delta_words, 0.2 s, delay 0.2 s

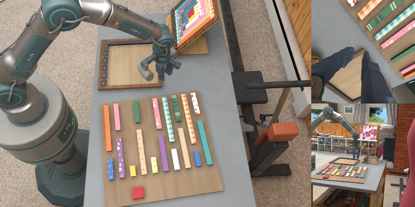R -9 1067 724, -2 100 -1, -75 -2 -66, 25. Base. Camera 1163, -3 88 48, 100 4 0

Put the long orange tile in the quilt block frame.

R right 52 near 87 tipnear 1 cw 17 tipleft 1
